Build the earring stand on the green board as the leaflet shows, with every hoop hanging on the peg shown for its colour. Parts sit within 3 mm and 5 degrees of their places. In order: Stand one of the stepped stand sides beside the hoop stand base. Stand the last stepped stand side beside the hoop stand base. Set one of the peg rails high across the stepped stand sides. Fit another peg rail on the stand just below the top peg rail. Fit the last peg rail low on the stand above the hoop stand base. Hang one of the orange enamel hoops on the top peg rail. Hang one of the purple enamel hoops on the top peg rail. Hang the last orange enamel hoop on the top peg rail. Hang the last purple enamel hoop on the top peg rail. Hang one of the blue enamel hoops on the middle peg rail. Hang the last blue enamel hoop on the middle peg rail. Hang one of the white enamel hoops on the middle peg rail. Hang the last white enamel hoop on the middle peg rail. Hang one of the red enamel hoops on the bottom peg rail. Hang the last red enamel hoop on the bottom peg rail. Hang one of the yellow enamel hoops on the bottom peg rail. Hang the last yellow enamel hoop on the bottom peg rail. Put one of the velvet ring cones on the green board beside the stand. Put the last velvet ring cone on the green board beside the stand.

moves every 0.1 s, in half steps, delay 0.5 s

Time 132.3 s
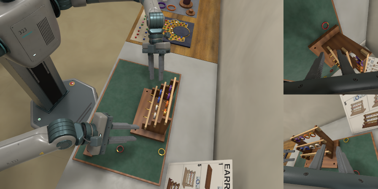C557 R507663310580555524480562424035e372625267 L533675383507578438579457455041e508634508

L507524483505490513500
L502510489
L498504496502498501500
hold
hold
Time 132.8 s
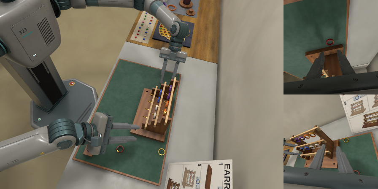C557 R507663310580555524480562424035e372625267 L547689385486581444596497472041e511641496

hold
hold
hold
L497498501
hold
hold
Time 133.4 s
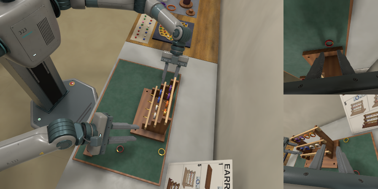C557 R507663310580555524480562424035e372625267 L547690384485582445597500474041e511641493

L498508499
L497520498
L496534499
L496542499
L497540501
L497536501
L497526501
L499516502
hold
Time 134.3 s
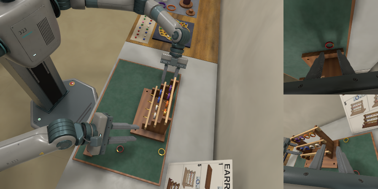C557 R507663310580555524480562424035e372625267 L547695383485582445597500474041e511643493

L499502502500500500460
L499498502500500500460
L497498501500500500464
hold
L499496502
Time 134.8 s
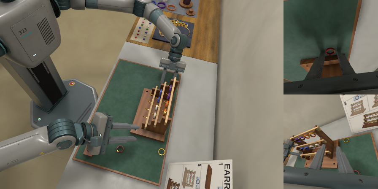C557 R507663310580555524480562424035e372625267 L547701383485582445597500474041e510646493

L498484506
L497472512498502496500
L488460533493508481500e495478554
L474458553489516463500e487482590
L455458552486524445500e478482615
L437462537486530431500
L424466509488532422500
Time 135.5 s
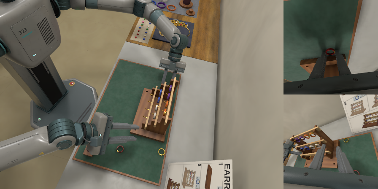C557 R507663310580555524480562424035e372625267 L547700383485582445597500474030e510646494

L417470487490532418500
L416474470495532417500
L417476459501530416500
L421478452506528415500
L426478445509524415500
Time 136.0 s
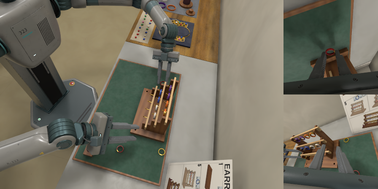C557 R507662310580555524480562424035e372626267 L541693391501580441589473465030e507642510

L432478440514522415500e524520400
L440478435516518415500e523520376
L456480432521514415500e522516363
L475484433522512421500e513514362
L501490445519508436500e506508391
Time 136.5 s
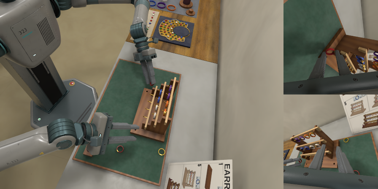C557 R507663310580555524480562424035e372626267 L525689386532570436550430449030e506643514

L520496460517504453500e503504427
L527498477511500473500e501502462
L521502490e501500484
L512500496501500496500
hold
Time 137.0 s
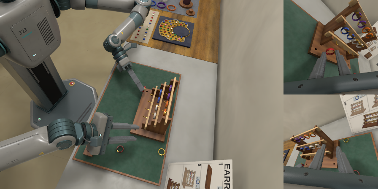C557 R507663310580555524480562424035e372626267 L514685372560551438497424435030e511647491

hold
hold
hold
hold
L506500502
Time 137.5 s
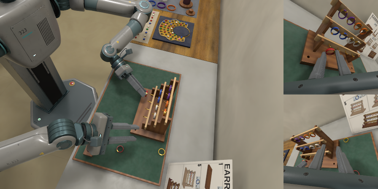C557 R507663310580555524480562424035e372626267 L518685367569542441481432429030e511647481

L517500500
L527500496
L529500496
L525504495
L519508496
L513510499
L504510501e500500500
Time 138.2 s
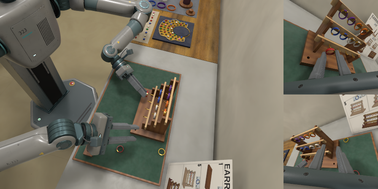C557 R507663310580555524480562424035e372626267 L519686366569542441481432429030e511648482

Le499500497
hold
hold
hold
R494506501498506506507 L499498502500500500510
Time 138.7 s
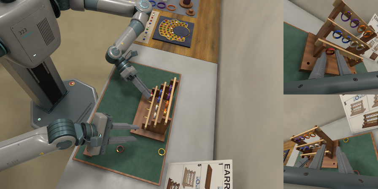C557 R507663310580555524480562424035e372626267 L525687365569542441481432430030e511648483

R491518499497514512500 L498496503500500500505
R486534496490530525500 L491492510
R481546492487546534500 L481484521
R479554488482562541500 L474464535
R474556485478572543500 L478444548e504462537
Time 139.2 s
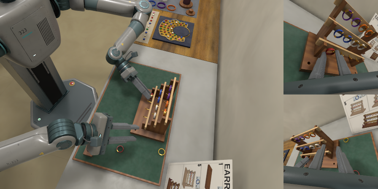C557 R507663310580556523479562424042e372626267 L525688365569542441481432429040e511648483

R473554482475578544500e631454552 L511420558e501440563
R468550483472580541500 L548404561e499424584
R466548482469580539500 L582400560e493424596
R462546484465580537500 L595406556e488436596
R460546488463580533500 L585424545e486450575
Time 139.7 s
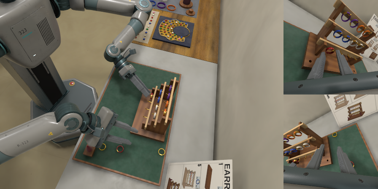C557 R504671308570571499449549429042e379622269 L522685368569542441481432429035e511648484

R458544491461576529500 L566440535e488464554
R460540495464564524500e616508590 L540464522e489478534
R465532495471548519500e587502575 L521476512
R473520497481530511500e556498552
R481512499488518507500e532500531
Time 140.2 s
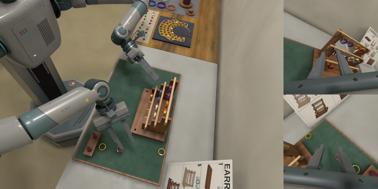C557 R498682304535581454409518463042e405615281 L533667380569542441481432429035e510634500

Re516504516
R494504498
hold
hold
hold
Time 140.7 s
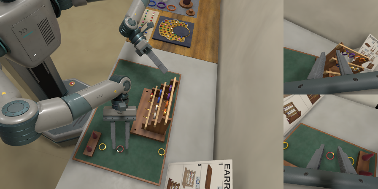C557 R492689303502571430400501498042e427614298 L541661384569542441481432430035e508629508

hold
hold
hold
hold
L497498498
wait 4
R497508501
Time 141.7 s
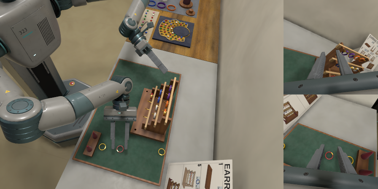C557 R491690303500570429400500500042e428615300 L541661384569542441481432430035e508629508

R499520502
R499534502
R499542502503500499500
R499540502
R497536501
R497526501500500500500
R497516501
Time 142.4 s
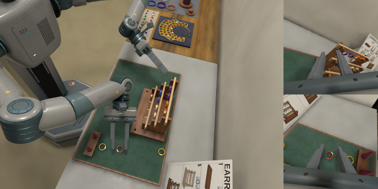C557 R491692303500570429400500500042e429616300 L541661384569542441481432430035e508629508

hold
R497502501500500500460
R497500501500500500460
R498498499500500500467
hold
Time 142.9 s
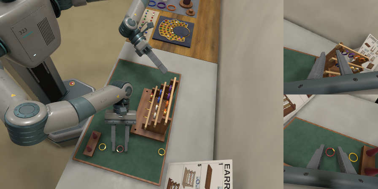C557 R491699303500571430400500500042e429621300 L541661384569542441481432429035e508629508

R498496499
R497486501501500498500
R499474502503502492500
R502466511507510476500
R505464521513518458500e476482479
R511468537522528442500e465494467
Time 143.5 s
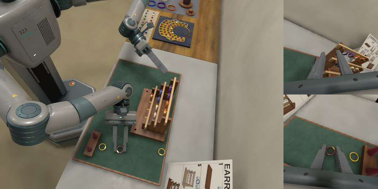C557 R491700303500571429400500500030e430621300 L541661384569542441481432430035e508629508

R515472546529534432500e463500465
R519478558535538427500
R521480562539540428500
R520482567542540430500
R522482568546542432500
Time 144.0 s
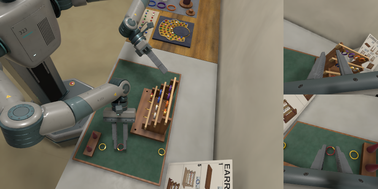C557 R492695305506574433401514506030e427619298 L541661384569542441481432430035e508629508

R521484569551542435500
R522486571554542438500
R523486573559542441500
R523486573561542445500e475558480
R523486573565542450500e477562484
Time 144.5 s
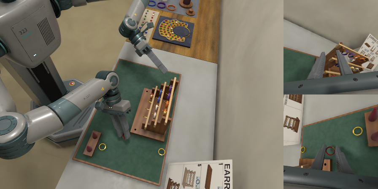C557 R496691317529581449424552540030e420621291 L541661384569542441481432430035e508629508

R525486574568540452500e477566487
R526488573572540457500e478572490
R526488573574538461500
R525488570577536465500
R526488568580536467500
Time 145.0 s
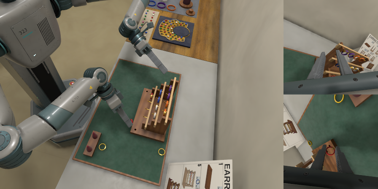C557 R501689332550581470465551579030e415631286 L541661384569542441481432430035e508629508

R529488565582534471500
R528490562583532474500e473596508
R530490556581528480500e473590511
R531492547578524485500e474586514
R532496531563518489500e479570513
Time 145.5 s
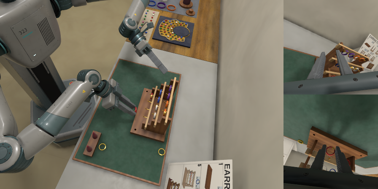C557 R506686348568573496503502600030e409649284 L541661384569542441481432430035e508629508

R529498517547512491500
R524500504528508495500
R516500501
hold
R503500499
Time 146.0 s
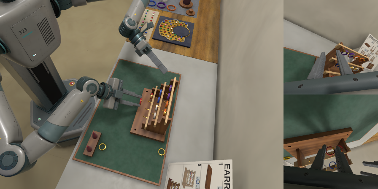C557 R512685358577561518518452586030e405664285 L541661384569542441481432430035e508629508

hold
hold
hold
R507498497
R516498494
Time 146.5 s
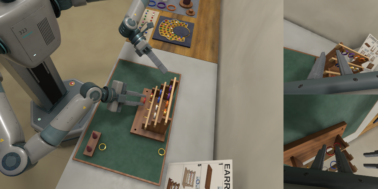C557 R516685360580556524521438576030e404671287 L541661384569542441481432429035e508629508

R524498492
R530500491
R526502493
R518508495
R509510497498500499500
R504512498
hold
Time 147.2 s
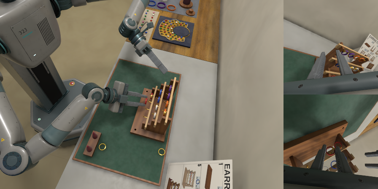C557 R519685359580556524521438576030e405670287 L541661384569542441481432429035e508629508

hold
hold
R497498501500500500510
R497498501500500500505
hold
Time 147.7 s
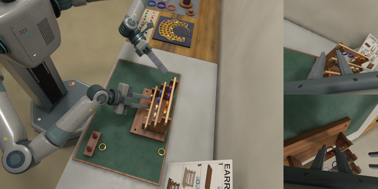C557 R523687358580556523521439576030e406671289 L541661384569542441481432429035e508629508

hold
R496496499
R489492498
R479484495
R466476489496498502500
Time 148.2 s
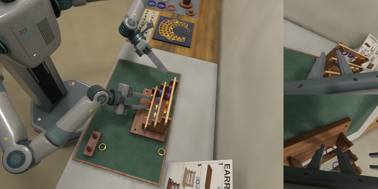C557 R523688358580556523520439576035e406671289 L541661384569542441481432429035e508629508

R456470480492496504507
R439472459482492512500
R421476435473488518500e457422449
R405486412464484524500e439408440
R395494395461482526500
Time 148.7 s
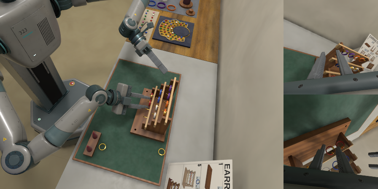C557 R521686357580556523520439576035e405671288 L541661384569542441481432430035e508629508

R390502387459480528500
R390508385460478531500
R391514383462476532500
R392518381463476533500
R396524386466476533500
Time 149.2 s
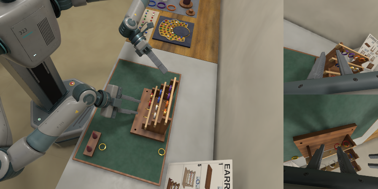C557 R507682346573566519520454586042e398660280 L541661384569542441481432430035e508629508

R404528395467476531500
R423532417475480527500e451476486
R444528440481484521500
R466522465488490514500
R482514483
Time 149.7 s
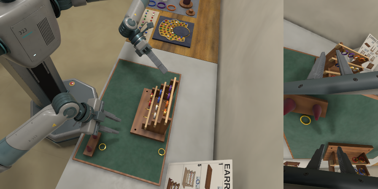C557 R486684322555583508512483598042e381646270 L541661384569542441481432430035e508629508

hold
hold
R497498501499500502500
hold
hold
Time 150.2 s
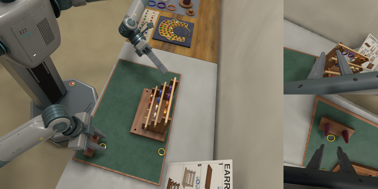C557 R473690307542591501501499600042e371641267 L541661384569542441481432429035e508629508

hold
hold
hold
R501498503
hold
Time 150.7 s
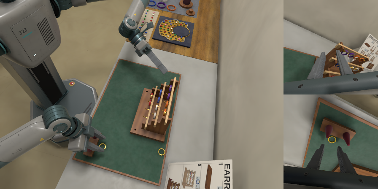C557 R473691306540591500500500600042e371641267 L541661384569542441481432429035e508629508

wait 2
R499508502
R498520503
R499534504
R501540503
R499540502
R499534502
R497526501
R499516502
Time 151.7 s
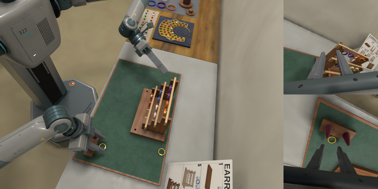C557 R473692307540591500500500600042e371642267 L541661384569542441481432429035e508629508

hold
R499502502498500499460
R499500502498500499460
R498498503500500500467
hold
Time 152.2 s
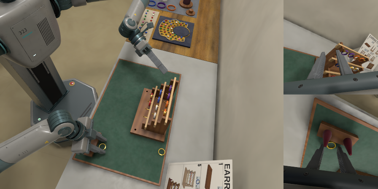C557 R473700307540591500500500600042e371646268 L541661384569542441481432429035e508629508

R499496502
R499486502499498497500
R501474503498494496500
R504464508491480492500
R513460513483464486500
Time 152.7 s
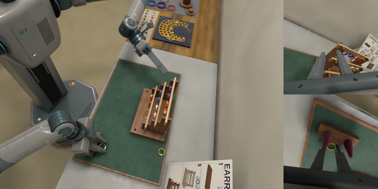C557 R473701307541591499500501600030e371646268 L541661384569542441481432429035e508629508

R522462525471448478500
R528466533465436474500
R535470541460432470500
R538474545455430470500e506498502
R541476547454432469500
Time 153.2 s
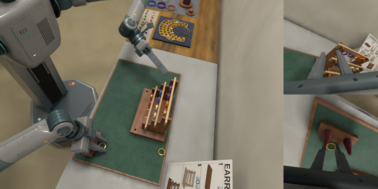C557 R473698307542591500497501600030e370645267 L541661384569542441481432429035e508629508

R543478548449434468500
R543480551446438469500
R543482551444440469500
R545484552442442468500
R546484550439444469500
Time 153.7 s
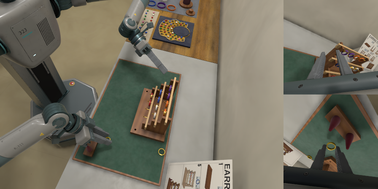C557 R479692313557582501459528587030e369645267 L541661384569542441481432429035e508629508

R546486550437448468500
R547486548435450468500
R545486547433454467500
R546486546430456468500
R548488544429460466500e544520517
